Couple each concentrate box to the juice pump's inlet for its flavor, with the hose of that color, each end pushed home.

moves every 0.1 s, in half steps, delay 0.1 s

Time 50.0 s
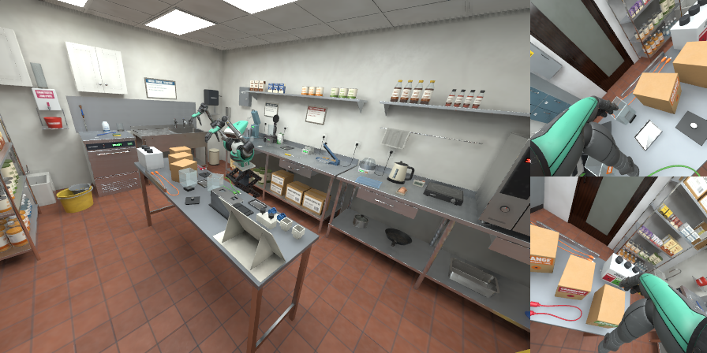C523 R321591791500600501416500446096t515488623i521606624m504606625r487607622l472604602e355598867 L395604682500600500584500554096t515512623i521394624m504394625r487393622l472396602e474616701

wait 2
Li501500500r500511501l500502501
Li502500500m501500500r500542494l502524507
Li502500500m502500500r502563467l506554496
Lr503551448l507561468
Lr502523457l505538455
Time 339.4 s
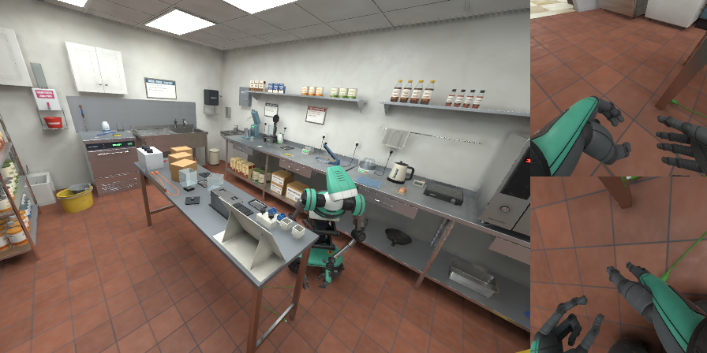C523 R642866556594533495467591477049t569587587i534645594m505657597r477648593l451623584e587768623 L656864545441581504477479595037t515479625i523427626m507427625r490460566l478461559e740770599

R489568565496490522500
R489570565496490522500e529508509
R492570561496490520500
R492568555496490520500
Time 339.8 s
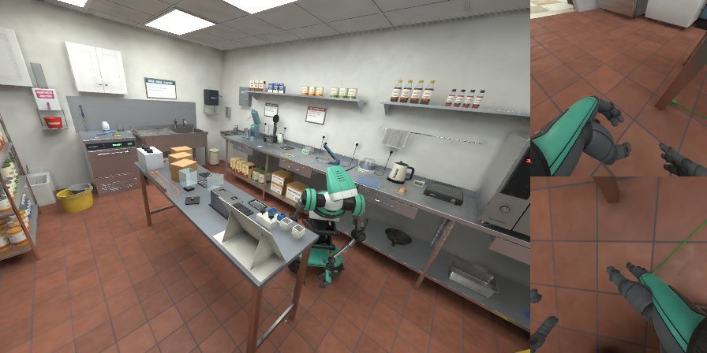C523 R640880570589546500456585471048t569588587i534645594m505657597r477648593l451623584e591769625 L656863545442581504477479595037t515479625i523427626m507427625r490460566l478461559e740770599

R495564548494490517500 L500500502
R498560542494490515500
R498552534497492514500
R500544522497494512500
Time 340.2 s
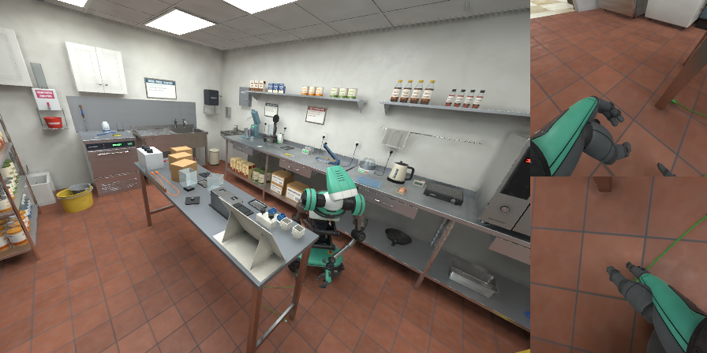C523 R639894580583556505449579465048t569588587i534645594m505657597r477648593l451623584e599771622 L656864545441581504477479595037t515479625i523427626m507427625r490460566l478461559e739770599

R501532514497496508500
R501520510497498506500
R500510504
R500506502
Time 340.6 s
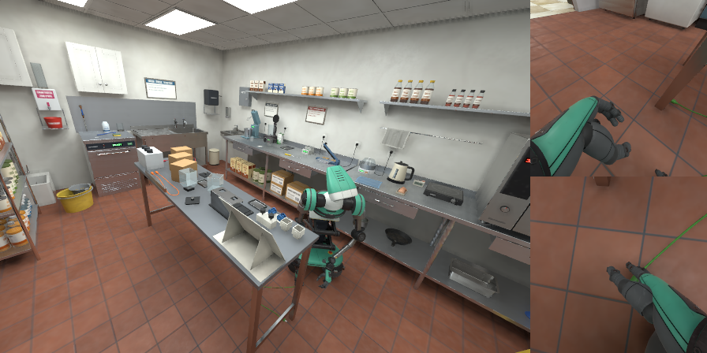C523 R639900583580560505446575462048t569588587i534645594m505657597r477648593l451623584e607773616 L656864545441581504477479595037t515479625i523427626m507427625r490460566l478461559e739770599

hold
hold
R502500500
hold
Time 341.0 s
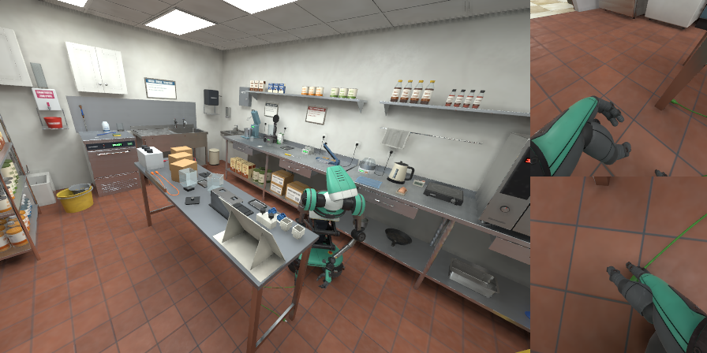C523 R638900583580560505446575462048t569588587i534645594m505657597r477648593l451623584e609773615 L656864545441581504477479595037t515479625i523427626m507427625r490460566l478461559e739770599

hold
R496498498502500498500
R497498494502502496500
R496500496
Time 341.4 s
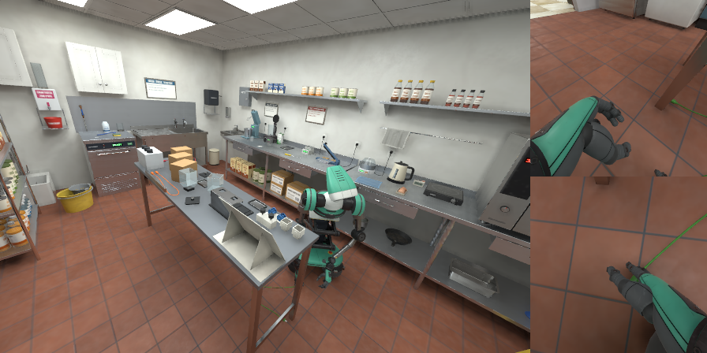C523 R638900582580559506447576462048t569588587i534645594m505657597r477648593l451623584e609773614 L656864545441581504477479595037t515479625i523427626m507427625r490460566l478461559e739770599

R500502498
hold
hold
hold
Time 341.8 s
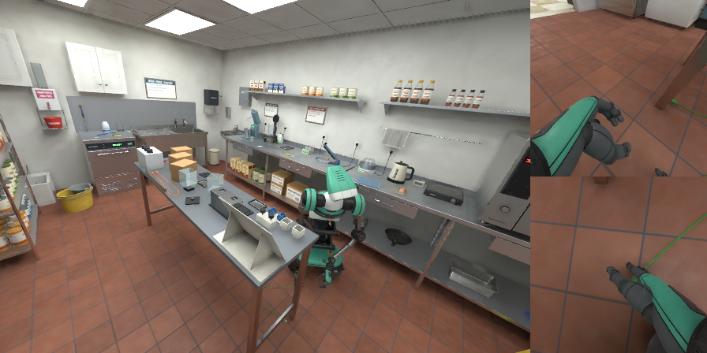C523 R638900582581559505447576463048t569588587i534645594m505657597r477648593l451623584e610773611 L656864545441581504477479595037t515479625i523427626m507427625r490460566l478461559e739770599

R504498500502500498500i499499502m500498504r500497503l500499501
R506498501i499500500m500496506r500499502l500500499
Rt498502499i500498502m500493508r500497503l500499500
Rt496503499i500496505m500492509r501493508l500499501
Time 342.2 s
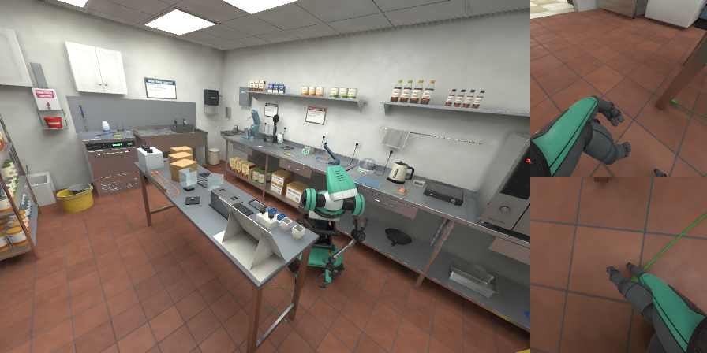C523 R639900582581558506448577464047t569588587i534644595m505654602r477646595l452621586e610773611 L656864545441581504477479595037t515479625i523427626m507427625r490460566l478461559e739770599

R500498500i499494507m500494506r501492509
Rt502499500i500501499m500506493r500502498l499503496
Rm500508491l499503496
Rt503498501l499503496
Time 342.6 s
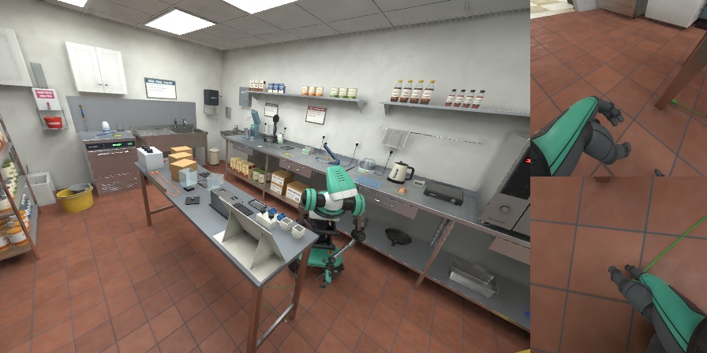C523 R639900582581558506448577464040t567589586i534642599m505648609r477643600l452619588e610773612 L656864545441581504477479595037t515479625i523427626m507427625r490460566l478461559e739770599

Rt501499500i500501499l500501499
Rt498504497i498501499r501500500l500502497
Rt495509492i496501499r502500500l502501499
Rt492512490i494501498m499504495r504500501l504502499
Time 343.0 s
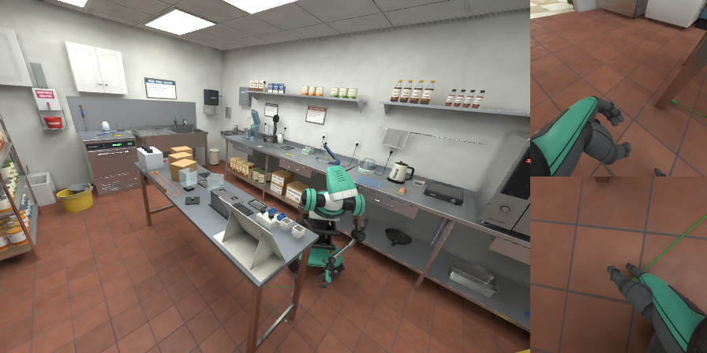C523 R639900582581558506448577464042t568590585i533644596m505650606r478645597l452620587e610773612 L656864545441581504477479595037t515479625i523427626m507427625r490460566l478461559e739770599

Rt490511492m499505494r504500500l507502499
Rt493506495l506504497
Rt494504498i499502498m500503497l504503497
Rm500502497r501500500l501501499
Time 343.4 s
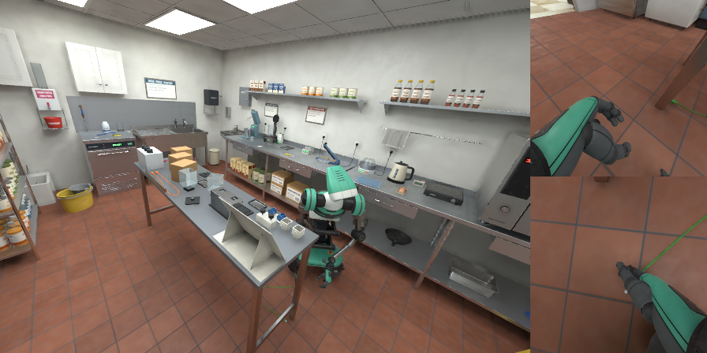C523 R639900582581558506448577464031t558602575i527643598m505654602r482645597l459623586e609773612 L656864545441581504477479595037t515479625i523427626m507427625r490460566l478461559e739770599

Rl500500499
hold
Rt504497502i502501499m500501499
Rt508492506i505501498m500501499r498501499l498501499
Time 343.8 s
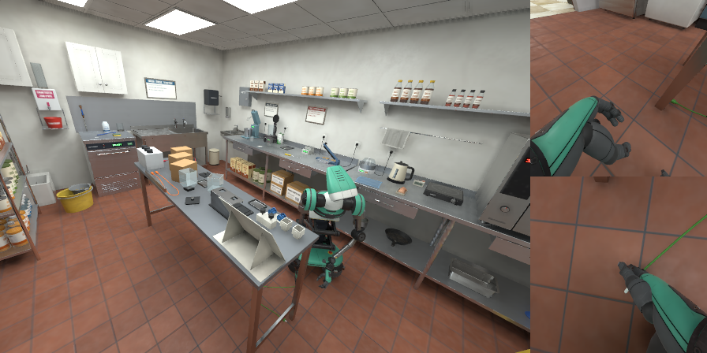C523 R639900582581558506448577464032t556604575i527645596m505656599r482645597l460623585e609773612 L656864545441581504477479595037t515479625i523427626m507427625r490460566l478461559e739770599

Rt509491507i506501498m501501499r496502497l495501499
Rt505491508i505501498m501501499r495502497l493500498
Rt506492506l493500498
Rt503496503
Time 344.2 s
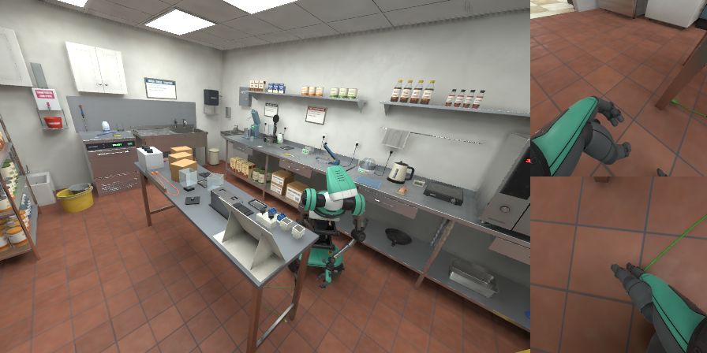C523 R639900582581558506448577464042t564593583i533645595m505657598r478647594l454623584e609773612 L656864545441581504477479595037t515479625i523427626m507427625r490460566l478461559e739770599

Rt501497503
Rt501498501
R504500502500500498500t502497501
R508498505502498498500
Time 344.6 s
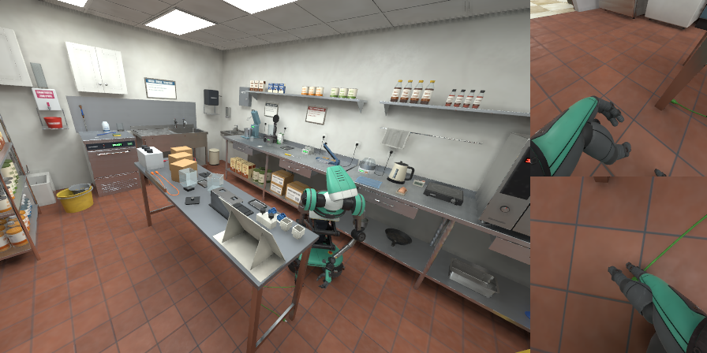C523 R639900582581558506448577464047t567590586i534645595m506657598r477647594l451623583e609773612 L656864545441581504477479595037t515479625i523427626m507427625r490460566l478461559e739770599

R510498503502496498500
hold
R502500500
hold
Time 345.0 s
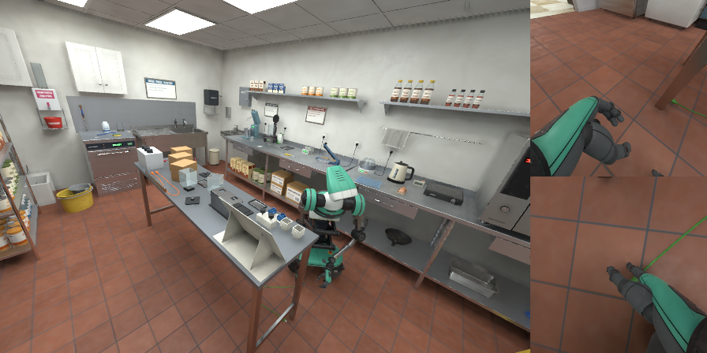C523 R640900583582557508449578464048t569588587i534645595m506657598r477647594l451623583e610773611 L656864545441581504477479595037t515479625i523427626m507427625r490460566l478461559e739770599

hold
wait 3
R500498498
hold
hold
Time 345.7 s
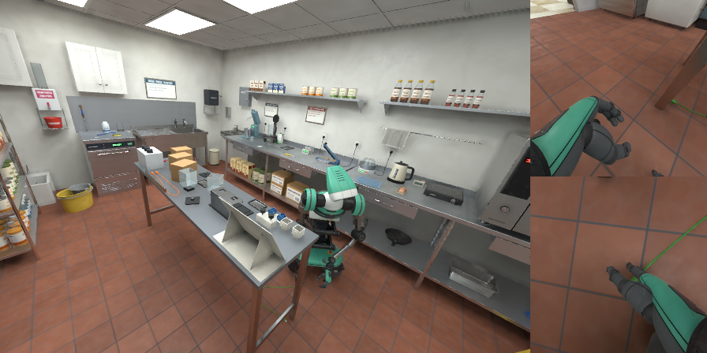C523 R640900583582557508449578464049t569588587i534645595m506657598r477647594l451623583e610773611 L656864545441581504477479595037t515479625i523427626m507427625r490460566l478461559e739770599

hold
Rt500501500i500502498
Rt498505496i498501499
Rt494510492i495499501m499499501r502500501l501502498
Rt495511489i494498503r504498502l504502499
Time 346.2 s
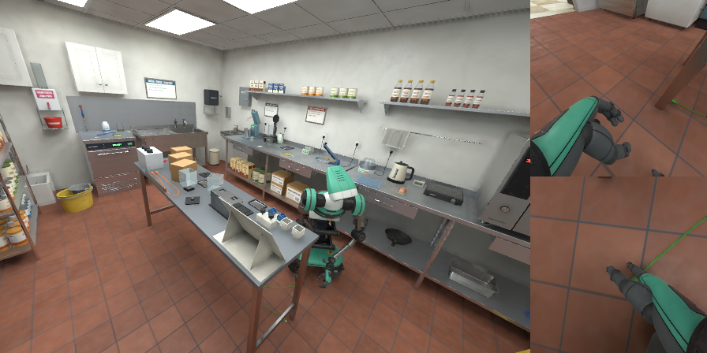C523 R640900582582557508449578464048t569589586i533646593m506657598r477647594l451623583e610773611 L656864545441581504477479595037t515479625i523427626m507427625r490460566l478461559e739770599

Rt493509493i495498502m499498502r505497503l507502500
Rt493506496m500497503l507501501
Rt492504499l505500501
Rm499498502r501501500l502499501
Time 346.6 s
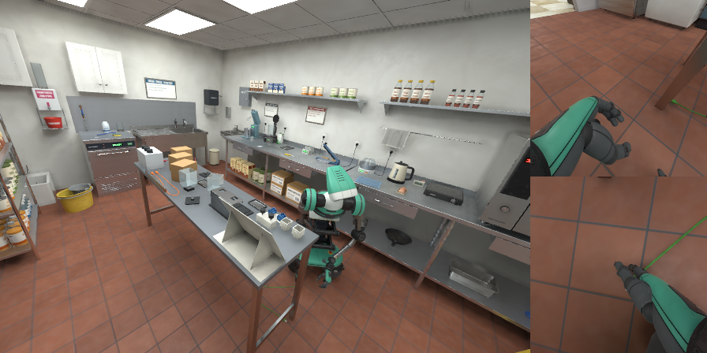C523 R640900583582557508449578464033t561601576i527643597m505655600r482645597l458625582e610773611 L656864545441581504477479595037t515479625i523427626m507427625r490460566l478461559e739770599

hold
Rt499501499m499499502r501499501
R500498500m499499502r501499501l500501499
R500496498
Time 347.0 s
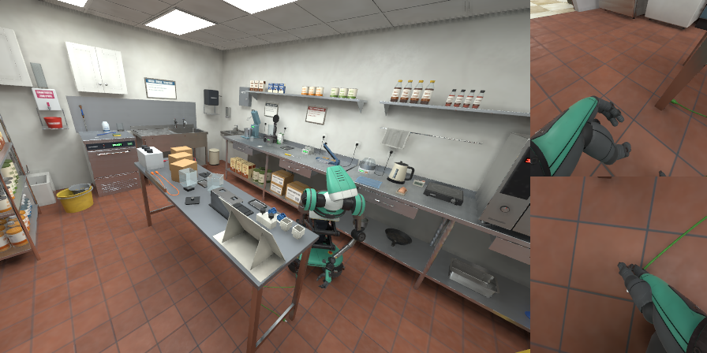C523 R640900582582557508449578464030t556603575i527643596m505653602r482645597l460622586e610773611 L656864545441581504477479595037t515479625i523427626m507427625r490460566l478461559e739770599

R498492496500502498500m498500500l500502498
R499486492r502500500l500501498
R502470482503504494500
R503452472503508490500m499501499r502501500
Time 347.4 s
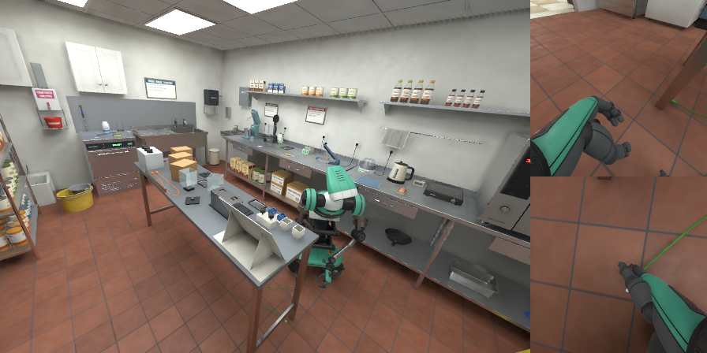C523 R640898582582556507449579464030t555604574i527643596m504653602r482644598l460623585e607773615 L656864545441581504477479595037t515479625i523427626m507427625r490460566l478461559e739770599

R507432456504510484500l500501499
R508424447506512481500m499501499
R508430445504510482500r502499501l499502498e460488518 L498500500
R505442452504510484500r502498502l499502498 L496502500500498500500
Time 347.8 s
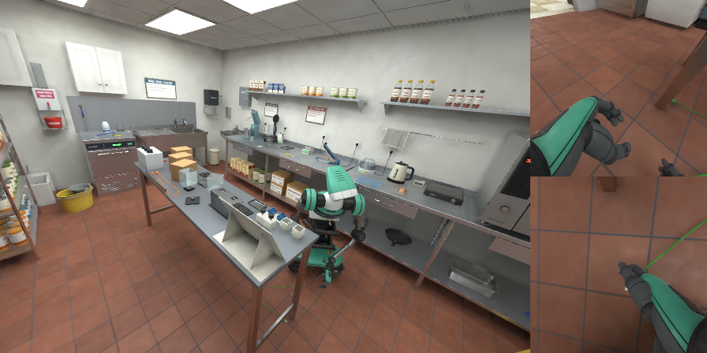C523 R641886573587548504455584470030t555604574i527643596m504655601r482645598l460623586e594770621 L656863545441581504477479595037t515479625i523427626m507427625r490460566l478461559e739770599

R504450458503508486500m499499501r501499501 L496504500
R505452456503508486500m499498501r501501498 L496504502502498500500
R505454456501508488500m500500499r500501498l500499500 L494504501502498500500
R507454456501506488500m501499500r499501499l500499501 L492504501500498500500
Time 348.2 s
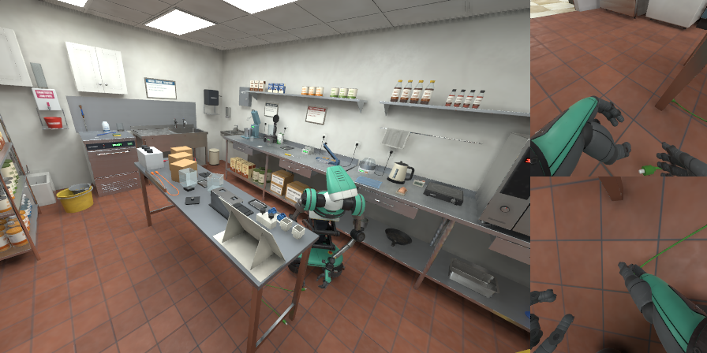C523 R642875564592540500461589475030t555604574i527643596m504654602r483644599l460624584e589769622 L655864545441581503476478595037t515479625i523427626m507427625r490460566l478461559e738771599

R506454458501506488500 L490506501500498500500
R507454454501508486500 L490506499500498500500
R506448446502508484500 L480512498
R506440438502510482500m500501500 L470518497
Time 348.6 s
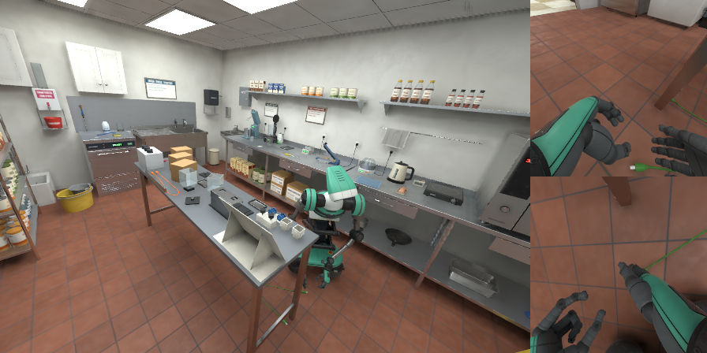C523 R644865555595532495468592478029t555604574i527643596m505653602r483645597l460623585e586768621 L653866545441581503475478594037t515479625i523427626m507427625r490460566l478461559e735771600

R506448446501508486500 L464522496
R504464462501506490500 L462524494
R502480480 L462524496
L464522498t500496500i500504500m500503500
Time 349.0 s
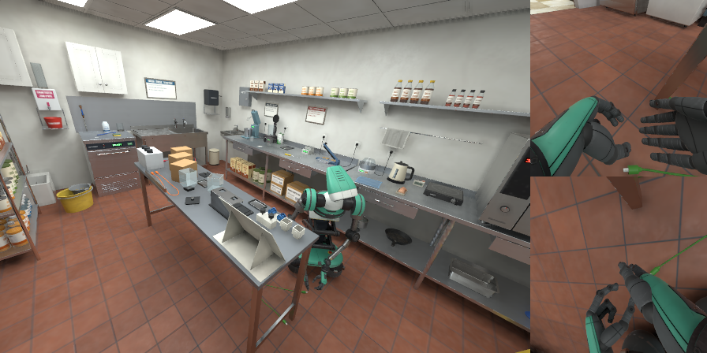C523 R645855544597523490476595481030t555604574i527643596m505654602r483645598l460623585e585767618 L647870544441581503474478594037t515479625i523427626m507427625r490460566l478461559e725772599

R502500500500500498500 L472518499t500494500i500506500m500505500
L482512498i500506500m500505500e463492484
L492504499t500495500i500507500m500505500
L498500498t500495500i500507500m500505500
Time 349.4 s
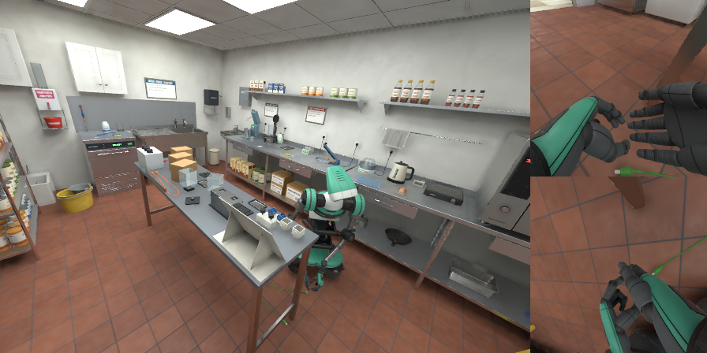C523 R645854543597521490477595481030t555604574i527643596m505654602r483645598l460623585e585767618 L641874544441581503474478594027t515474625i523432626m507431625r490460566l478461559e714771597

Lt500495500i500507500m500505500
Lt500495500i500507500m500505500
Lt500495500i500507500m500505500
Lt500495500i500507499m500505500
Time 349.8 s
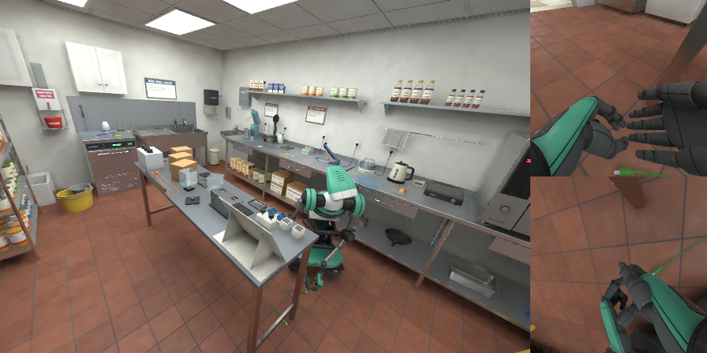C523 R645854543597521490477595481030t555604574i527643596m505654602r483645598l460623585e585767618 L640874544441581503474478594015t515469625i523441626m507437625r490460566l478461559e713770596

Lt499495500i500507499m500505500
Lt499495500m500505500
R498500502 L502498500t500502500i500494500m500498500
R491506509499502506500 L516488502t500509500i500486500m500491500
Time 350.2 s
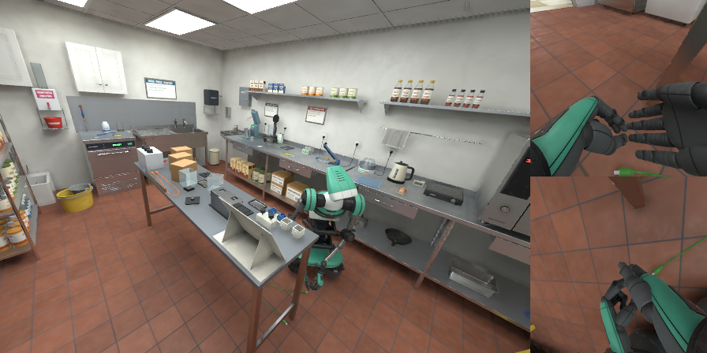C523 R645854543597521490477595481030t555604574i527643596m505654602r483645598l460623585e585767618 L640874544441581503474478594001t515463625i524449625m507444626r490460566l478461559e714770596

R482516520499502512500 L534478504t500515500i500482500m500485500
R468530533498504518500 L556464504500502500500t500514500i500484500m500487500
R457542544498508524500e492494535 L566454507500504500500
R452552555497508528500 L560458506500504500500
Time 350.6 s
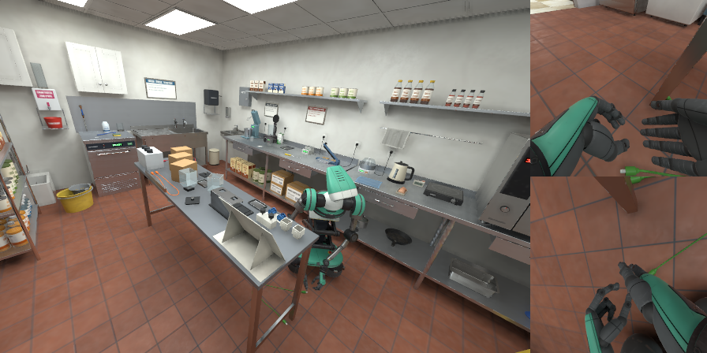C523 R642858547595528488470593480030t555604574i527643596m505654602r483645598l460623585e583766620 L647870544441581503475478594029t515475625i524432625m507431625r490460566l478461559e725772598

R456558560497508528500 L542470506
R461566564497508528500 L522486502
R467570567497508526500 L508494501
R475570566498506522500
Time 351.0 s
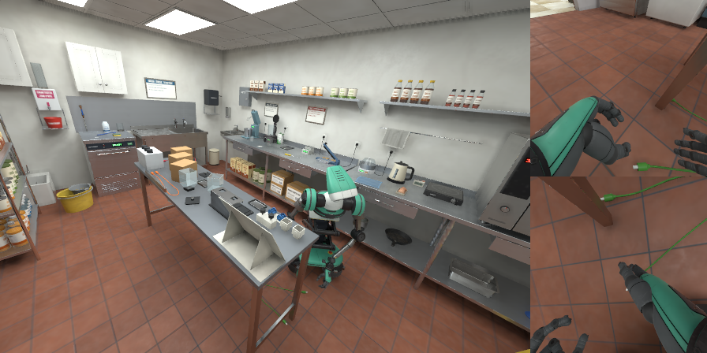C523 R632871559587546482451585481030t555604574i527644596m505654602r483645598l460623585e583766628 L656864545442581504476478595037t515479625i524427625m507428625r490460566l478461559e739770599

R479570566498506520500
R483568563498506518500
R486560557498504516500
R488544539499502512500
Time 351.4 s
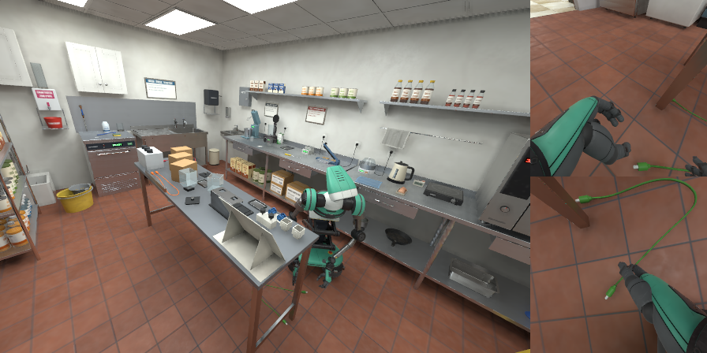C523 R627885572579557478439577482030t555604574i527644596m505654602r483645598l460623585e590768631 L656863545442581504476478595037t515479625i524427625m507428625r490460566l478461559e739770599

R493530527499502508500
hold
R499506506
hold
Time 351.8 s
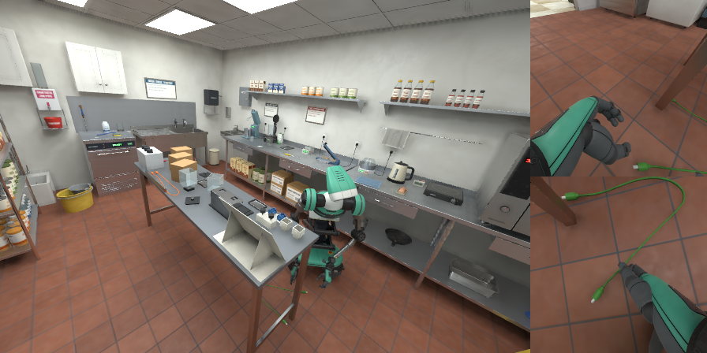C523 R626892578575562476434573481030t555604574i527644596m505654602r482645598l460623585e595769631 L656863545442581504476478595037t515479625i524427625m507428625r490460566l478461559e739770599

L500500500
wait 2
Rt501500500
Rt504497502i502501499
Rt507493505i505502498m500501498r498501499l499500500
Rt507490508i507502497m501503497r496502497l495500499
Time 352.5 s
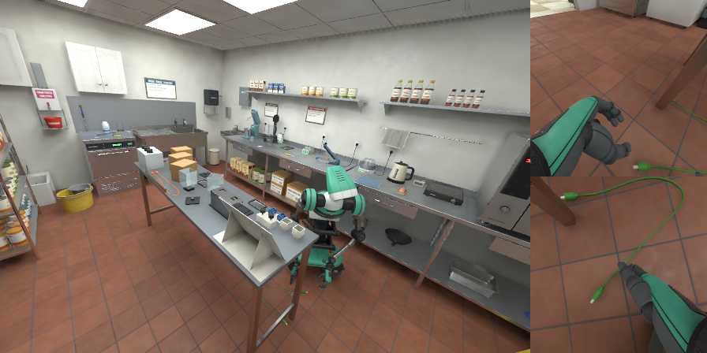C523 R625892578575562476434573482031t557603575i527644596m505654602r483645598l460623585e595769630 L656863545442581504476478595037t515479625i524427625m507428625r490460566l478461559e739770599

Rt509489508m501503496r495502496l493501498
Rl493501497
Rt505494504
Rt502496503l498500499
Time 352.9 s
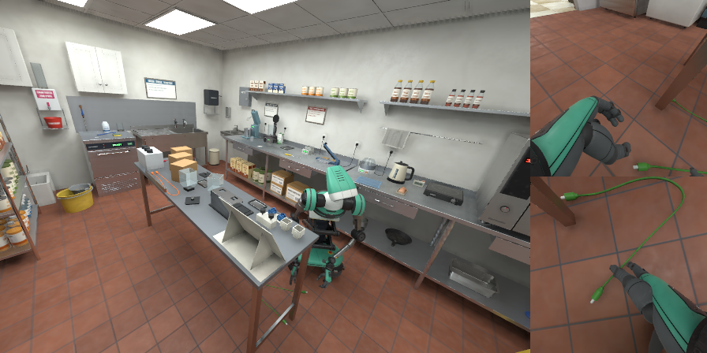C523 R625892578575562476434573482045t567591584i534646593m505657598r478645597l453624583e595769630 L656863545442581504476478595037t515479625i524427625m507428625r490460566l478461559e739770599

Rt501497503
Rt501499500 B502504500
Rt501500500 B508514500
B517527500
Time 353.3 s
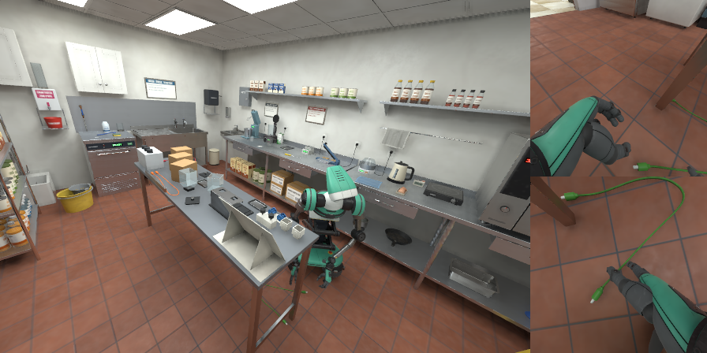C523 R626892578575562476434573482049t568588587i534646593m505657597r477645597l451622584e595769630 L656863545442581504476478595037t515479625i524427625m507428625r490460566l478461559e740770599

R500498500500500502500 B525539500
B530546500
B529546500
B525539500
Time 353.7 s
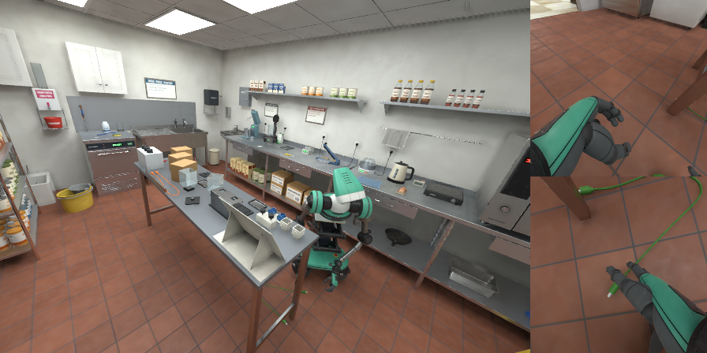C523 R639892568575562476434573481048t569588587i534646593m505657597r477645597l451622584e609769621 L670864536442581504476478595037t515479625i524427625m507428625r490460566l478461559e753770590

R500500500 L500498500498502500500 B517527500
B509513500
hold
L498498502
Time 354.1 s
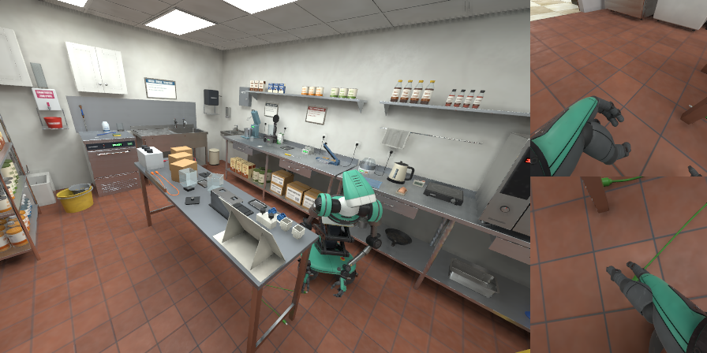C523 R651892560574562476433572482048t569588587i534646593m505657597r477645597l451622584e621769613 L682864527441581504477479595037t515479625i524427625m507428625r490460566l478461559e766770581

hold
hold
hold
hold
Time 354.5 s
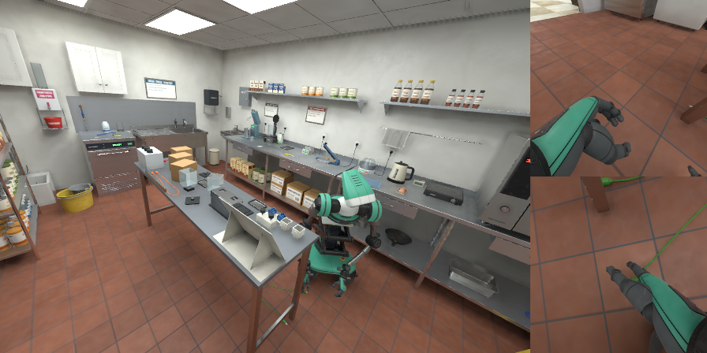C523 R651892560575562476434573481048t569588587i534646593m505657597r477645597l451623584e621769613 L682864527442581504477479595037t515479625i524427625m507428625r490460566l478461559e765770581

hold
R503508506500488498500
R507516515500476498500
R506524521500478498500
